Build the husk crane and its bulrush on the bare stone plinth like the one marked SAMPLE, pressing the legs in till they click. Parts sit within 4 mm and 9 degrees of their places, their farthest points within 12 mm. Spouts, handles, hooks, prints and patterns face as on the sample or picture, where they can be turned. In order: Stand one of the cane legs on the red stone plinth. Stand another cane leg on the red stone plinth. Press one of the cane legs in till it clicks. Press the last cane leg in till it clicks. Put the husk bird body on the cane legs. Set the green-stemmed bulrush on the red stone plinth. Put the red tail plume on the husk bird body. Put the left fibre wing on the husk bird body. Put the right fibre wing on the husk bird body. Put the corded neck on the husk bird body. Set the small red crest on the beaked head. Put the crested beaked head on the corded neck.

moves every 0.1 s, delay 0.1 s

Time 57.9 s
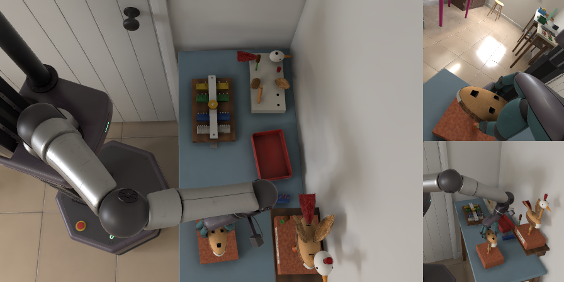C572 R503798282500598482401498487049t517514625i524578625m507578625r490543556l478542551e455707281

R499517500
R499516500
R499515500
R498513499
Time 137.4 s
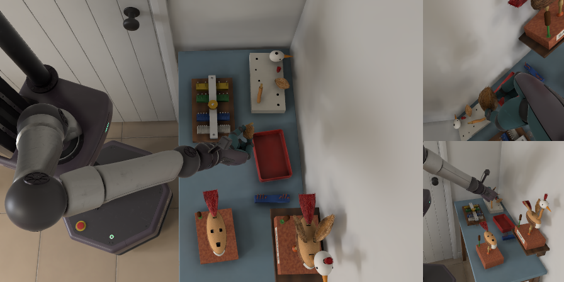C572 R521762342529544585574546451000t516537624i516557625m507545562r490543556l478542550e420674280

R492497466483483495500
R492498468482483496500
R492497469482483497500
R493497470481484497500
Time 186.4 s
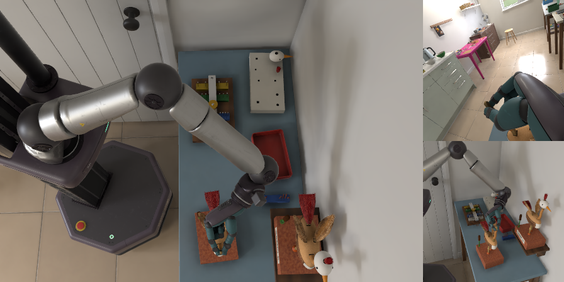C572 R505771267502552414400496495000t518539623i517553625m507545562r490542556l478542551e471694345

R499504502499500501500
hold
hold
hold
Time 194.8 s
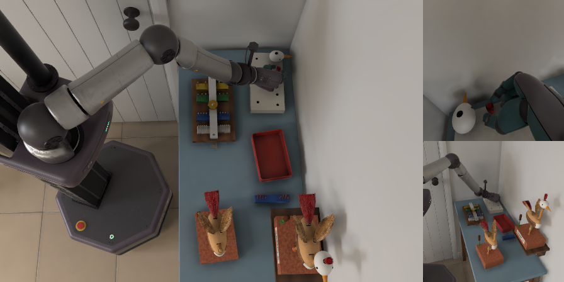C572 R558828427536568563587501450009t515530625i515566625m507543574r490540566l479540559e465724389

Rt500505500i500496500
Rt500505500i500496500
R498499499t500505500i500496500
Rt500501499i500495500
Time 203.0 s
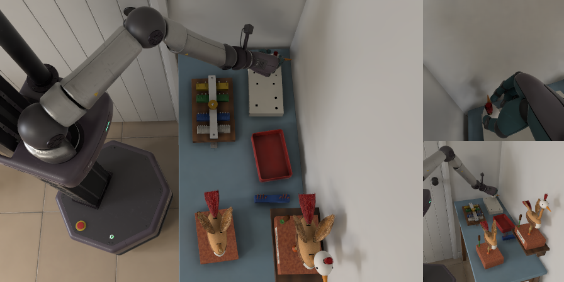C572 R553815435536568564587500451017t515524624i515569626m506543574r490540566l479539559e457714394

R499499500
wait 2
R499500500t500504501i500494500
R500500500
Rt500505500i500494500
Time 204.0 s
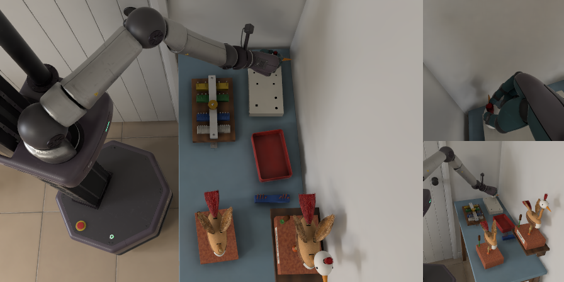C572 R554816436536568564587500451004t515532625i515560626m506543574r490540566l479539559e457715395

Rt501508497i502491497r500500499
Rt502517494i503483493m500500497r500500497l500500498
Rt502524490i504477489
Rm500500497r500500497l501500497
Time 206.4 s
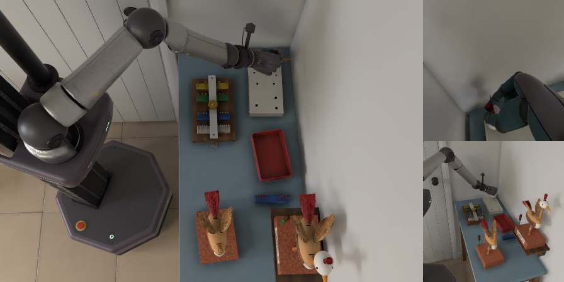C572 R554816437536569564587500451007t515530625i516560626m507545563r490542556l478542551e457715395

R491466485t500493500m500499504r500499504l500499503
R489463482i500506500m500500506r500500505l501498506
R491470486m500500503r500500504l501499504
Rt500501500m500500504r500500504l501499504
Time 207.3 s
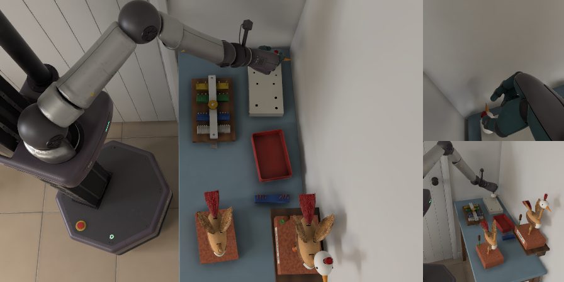C572 R551804431536568564587500451018t515524624i515570626m507544572r490541565l479539560e456702390

Rt500492502i501510502m499500512
Rt499479502i503522502m498511534
Rt500470499i506530499m497536548
Rt500473497i506524497m500554539
Ri506514496m502545519
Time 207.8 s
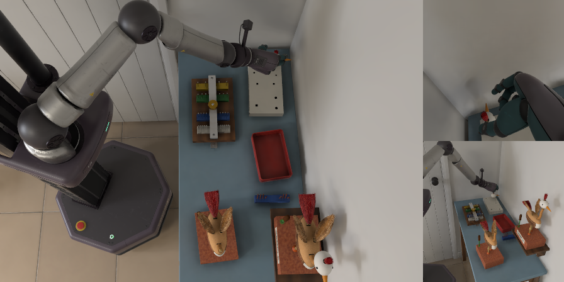C572 R551804431536568564587500451066t515500626i519597627m504565617r490541565l479539560e456702390

Rt500492498m502529502
Rm501514499
hold
R498502500501504499500t500511501i500491500m500488500
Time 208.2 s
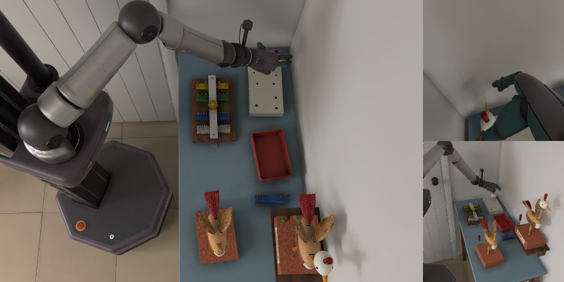C572 R551804431536568564587500451096t515488623i524602626m506605625r490541565l479539560e456702390

R496507501502511498500i500491500m500488500
R493512503503517497500t500514501i500491499m500488500
R492513505503521496500t500512500i500492499m500489500e460535552
R492513505504522496500t500503500i500501500m500498500e464535544
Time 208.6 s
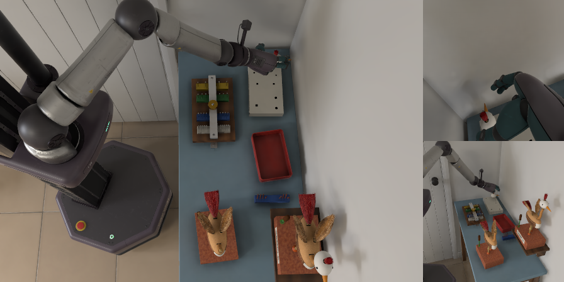C572 R551807432544566560581500441075t515502625i524592625m506592625r490541565l479539560e449708400

R492513505504523496500t500509500i500496500m500495499r500500499l500500499e476533531
R492515505504523496500t500502500i500498500m500499500r500500501l501500500e490528516
R493518504504523497500t500509500i500493500m500495500r500500499l500500499e501526506
R496522504503520498500t500501500i500497500m500498501r500500501l500500501
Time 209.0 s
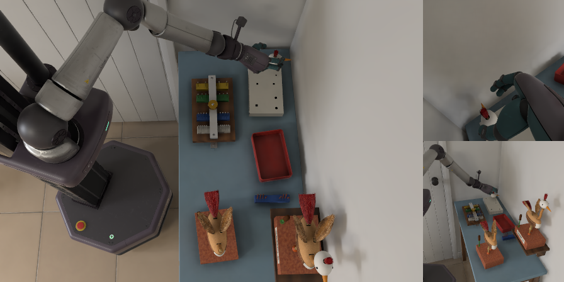C572 R550811433561561550564499423063t515509625i524587625m506587625r490541565l479539559e443717408

R502527506502515498500t500505500i500497500m500497500l500500499
R505525506501510499500t500497500i500499500m500499500l500500501
hold
Rt500497500m500501500
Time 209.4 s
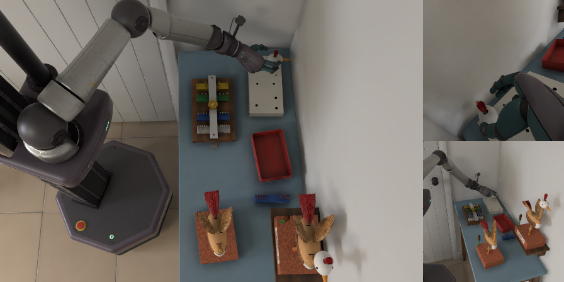C572 R551819435569559541550500414058t515511625i524584625m506584625r490541566l478539559e447727407

hold
R499499499
hold
R500501499
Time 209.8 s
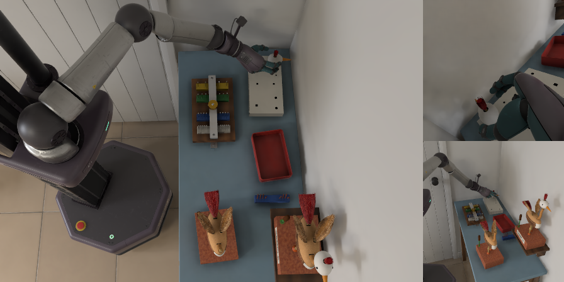C572 R551820435570559540550500413060t515510625i524584625m506585625r490541566l478539560e447728407

R503507501500501500500
R506513503
R508516504
R507515505
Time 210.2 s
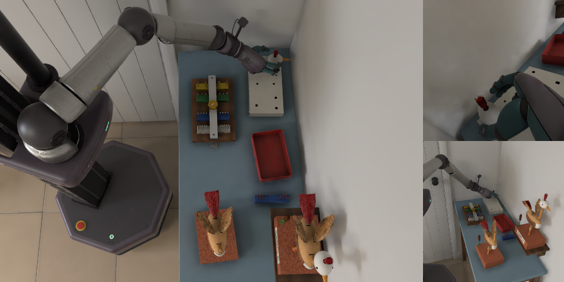C572 R553823436570560539549500413060t515510625i524584625m506585625r490541566l478539560e449733406

hold
R501504501
hold
hold
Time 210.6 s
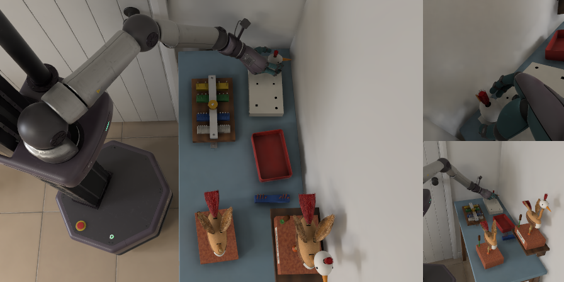C572 R554826437570559539549500413060t515510625i524584625m506585625r490541566l478539560e450736405

hold
R499500500t500504500i500495500m500495500
R500500500
Rt500505500i500495500m500495500
Rt500504500i500495500m500495500
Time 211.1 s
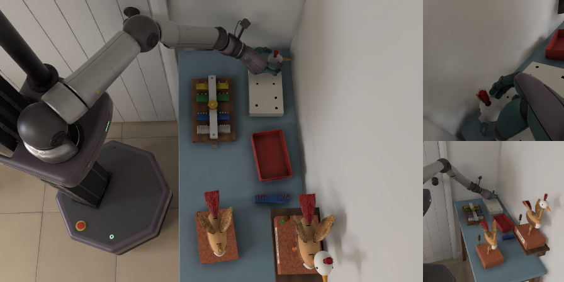C572 R554826437570559539549500413051t515513625i524579625m506580625r490541566l478539560e450737405

Rt500504500i500495500m500495500
Rt500504500i500495500m500495500
Rt500504500i500495500m500495500
Rt500504500i500495500m500495500
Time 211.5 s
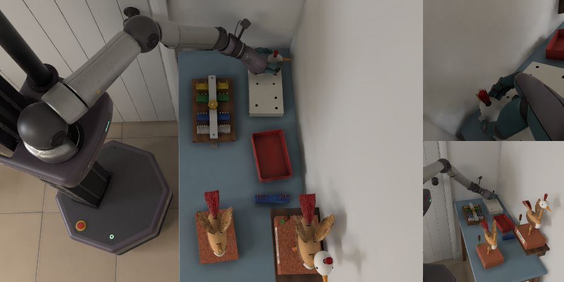C572 R555826437570559539549500413041t515518625i524573626m506574625r490541566l478539560e451737405

Rt500505500i500494500m500495500
Rt500500499i500500499m500495500
Rt500503499i500497499m500499499
Rt501511498i499494499m500497499r500500498l501500498
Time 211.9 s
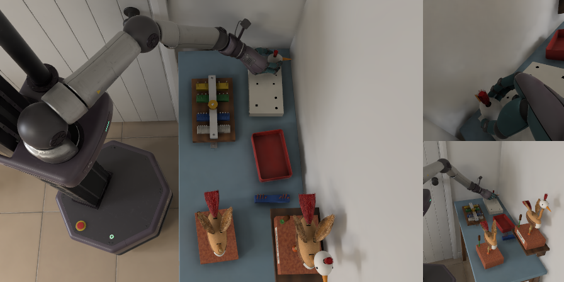C572 R555826437570559539549500413038t515518624i524572625m506570626r490541566l478539560e451737405

R498496500t501515498i499492499m500495498r500500497
R498494500t501513498l501500497
R498489499i499492498m500493498r500500497l501500497
R499484499t501513498r500500497
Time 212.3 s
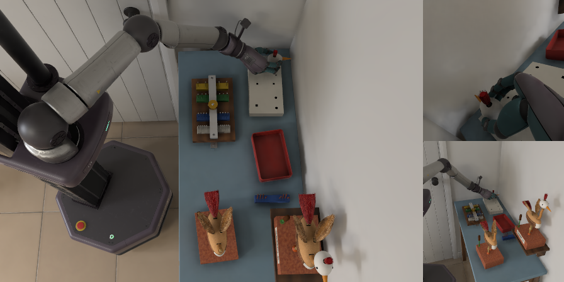C572 R554826437570560539549500413034t515521624i524570625m506570625r490541563l479539557e450736405

R499475498t501515497i499491498m500492497r500500497l501500498
R498469497500501499500t501517496r500500497l500500498
R495465490500503499500i499491498m500492497l500500498e493469503
R492467484500504500500r500501497l500500498e493468503
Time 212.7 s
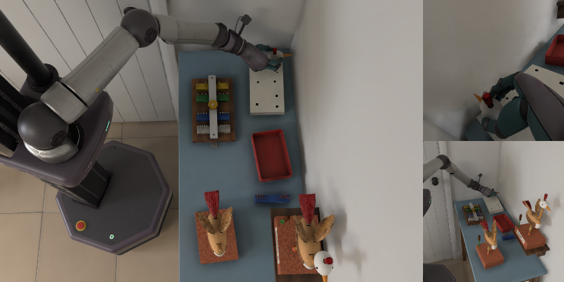C572 R554818437571559539548500412034t516521624i524570625m506570625r491540559l479539554e449728405

R493475484499504500500l500501498
hold
Rt499517496r499501498
hold
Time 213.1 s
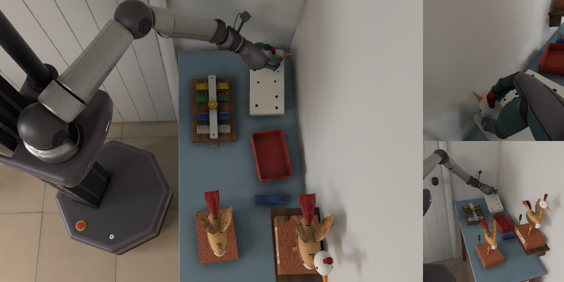C572 R553812433572559536545500411034t516521624i524570625m506570625r490541557l479540552e448722406

R498498499r499501499l500501499
hold
hold
R492491482499504500500
R485483465499508500500
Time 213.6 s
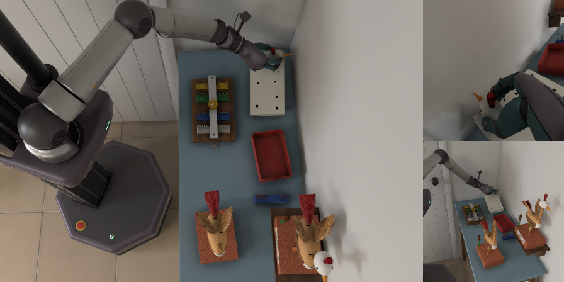C572 R553812433572559536545500411034t516521624i524570625m506570625r490542556l478541551e448721406

R479477449500512499500
R475475443500514499500e488465499
R474477440500516499500e489467497
R474477438499516500500e490468495
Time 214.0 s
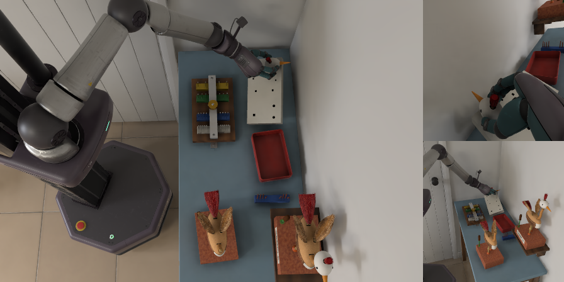C572 R547806418576559527533500406033t515521624i523568625m506570625r490542556l478541551e444709405

R474477438499516500500t500517496m500490497r500501499l500501500e492469492
R475478439499516500500e494471490
R475478439500516500500e495472489
R476478439500516500500e495473488
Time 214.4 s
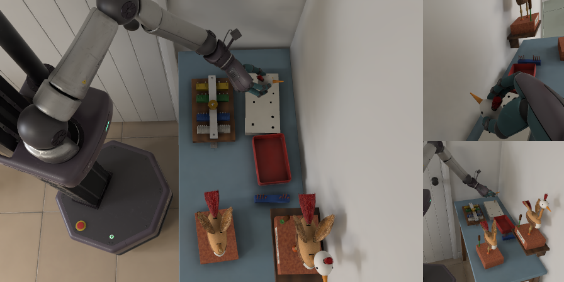C572 R540798397580559513516499401031t514523624i523567625m506569625r490543556l478542551e441699402

R475478439500516500500
R475478439500516500500
R475477439500516499500
R476477439500516499500e498476484
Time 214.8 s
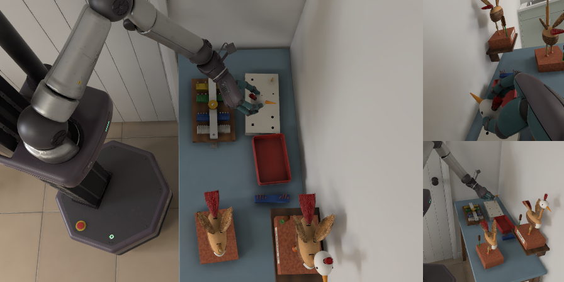C572 R532792377581559499499499400031t514523624i523567625m506569625r490543556l478542551e440690397

R476477439499516500500e498477483
R476477439499516500500e498478483
R475478439500516500500e498479481
R476477439500516499500e499479480
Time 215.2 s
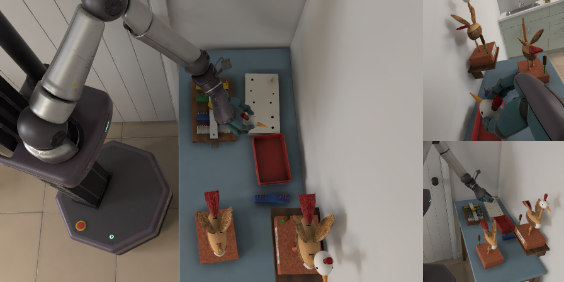C572 R525784357580558485482499402031t514523624i523567625m506569625r490543556l478542551e439683392

R476477439500516499500e499480479
R476477439500516500500t502516497e500480478
R476478439500516500500e500482477
R476478439500516500500e500482477
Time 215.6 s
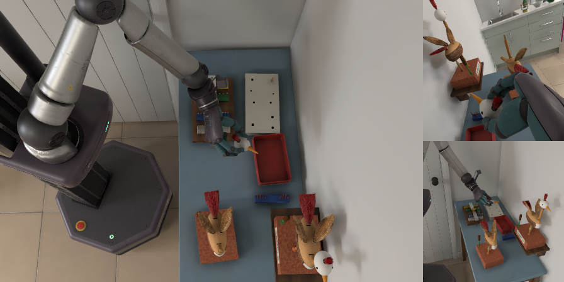C572 R518777337576558471465499406031t514523624i523567625m506569625r490543556l478542551e439676385

R476478439500516499500e500484477
R476477439500516499500e500484476
R476477439500516500500e501485476
R476477439500516500500e501486475
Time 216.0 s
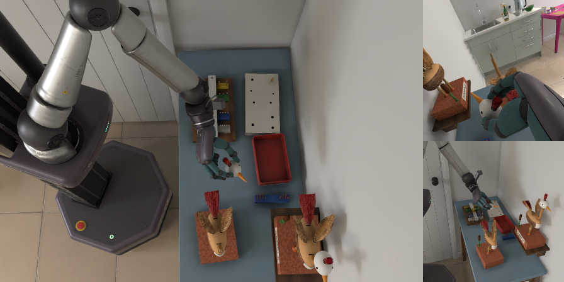C572 R511770317570558458449500414031t515523624i523567625m506569625r490543556l478542551e439671377

R476477438499516500500e502487475
R476478438499516499500e502489475
R476477439500516499500e502490475
R477479440500516499500e503492476
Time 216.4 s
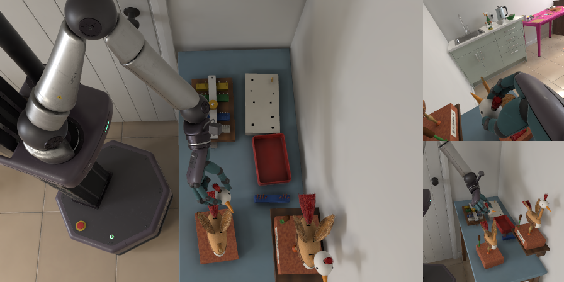C572 R503763297562557446435499424031t515523624i523567625m506569625r490543556l478542551e440667369

R478483445500515500500e506495478
R481491452500513500500e510500482
R486503464500509500500e515506489
R490513476500506500500e518512496
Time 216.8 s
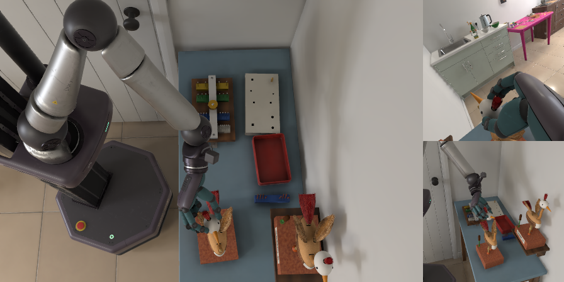C572 R497759279553557437423500436031t515523624i523567625m506569625r490543556l478542551e442666362

R494514487
hold
hold
hold
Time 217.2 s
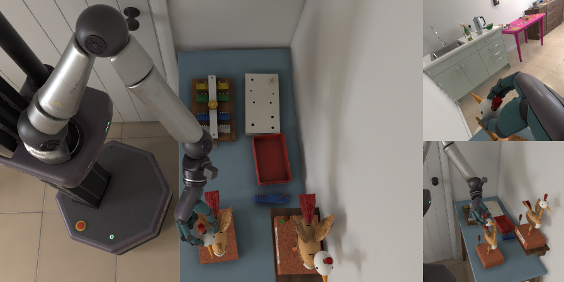C572 R495762275550557435421500438031t515523624i523567625m506569625r490543556l478542551e446669363

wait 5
R498500499
hold
hold
R502497496505502503500
R506493493511503507500
R511491488516505511500
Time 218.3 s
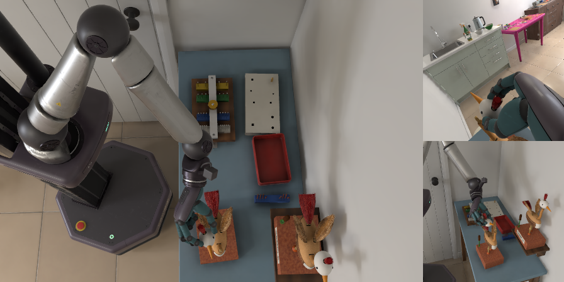C572 R495762275549560436421500439031t515523624i523567625m506569625r490543556l478542551e445668360

R514491485519505513500
R518494482520506514500
R520496481521506514500t502517496i500495499m500490496
R518499482520505514500
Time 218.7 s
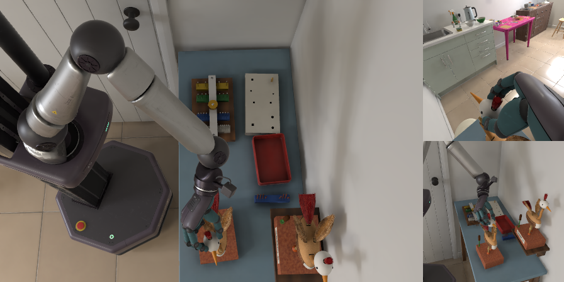C572 R500761270535577447417500444031t515523624i523567625m506569625r490543556l478542551e447666347

R515501485518504512500
R508502490513503508500
hold
R500500498
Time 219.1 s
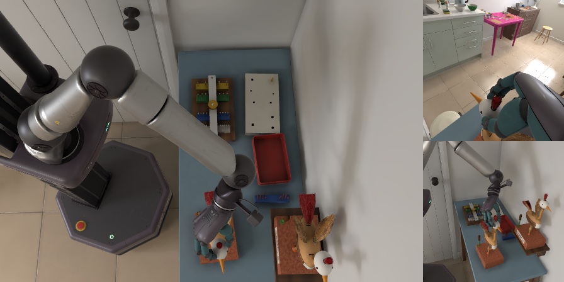C572 R504762266522589461414499448031t516523624i524567625m506569625r490543556l478542551e451668338

hold
hold
hold
R499503499499499500500
R499506499
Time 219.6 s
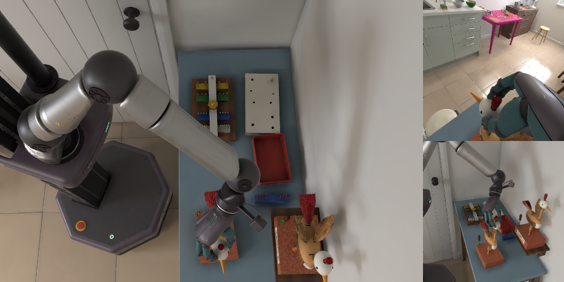C572 R505762266522590462414499449031t516523624i524567625m506569625r490543556l478542551e451669338

R499508499
R499508499
R498506500
hold
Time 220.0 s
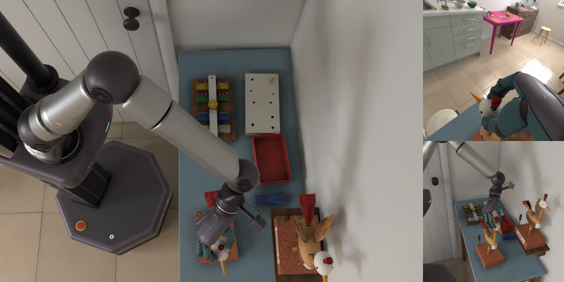C572 R505764266522590462415498448031t516522624i524567625m506569625r490543556l478542551e452670338

R498502500
hold
Rt499517496
hold
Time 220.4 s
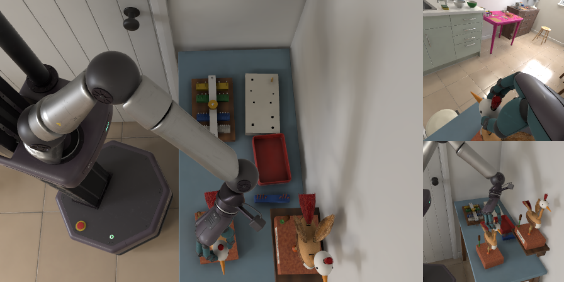C572 R505765266522590461415498448031t517522624i524567625m506569625r490543556l478542551e452670338

Rt500527492i499490498m499486495r500500501
Rt501537486i498484496m499481492
R499503499t502538485i498484495m499480491
R499504499t502538485i497482495m499478491
R499505499r500500499
